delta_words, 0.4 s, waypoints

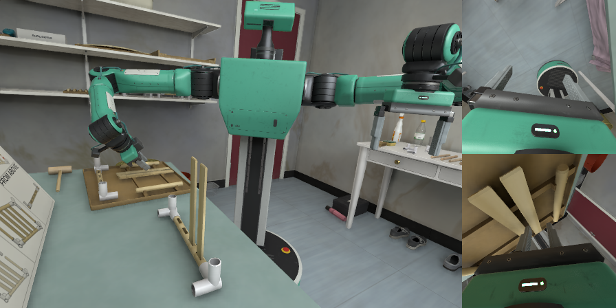R -303 280 866, 33 69 64, -49 -46 74, 32. L 389 91 520, 0 100 0, -98 0 18, 110. Base. Camera 327, 2 25 97, 100 -7 0

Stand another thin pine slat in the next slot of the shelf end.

R down 8 tipaway 0 L right 0 tipaway 0 B500500500
